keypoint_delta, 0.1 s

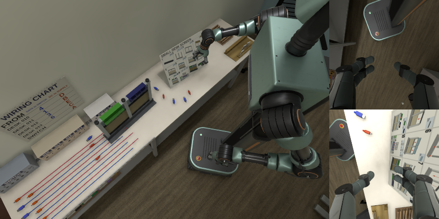R 250 1051 899, -5 100 5, -67 -7 74, 43, tips 0 -31 146, 12 30 147, -12 30 147. L 311 1135 210, 6 100 3, 85 -4 -53, 44, tips 0 31 145, 12 -30 147, -12 -30 147. Base. Camera 1271, 0 90 44, 100 0 0

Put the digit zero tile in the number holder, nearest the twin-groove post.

R500500500503500496497499503t500500500i500501500m500501500 L500500500504500497496500502t500500500i500500500m500500500 B471452481
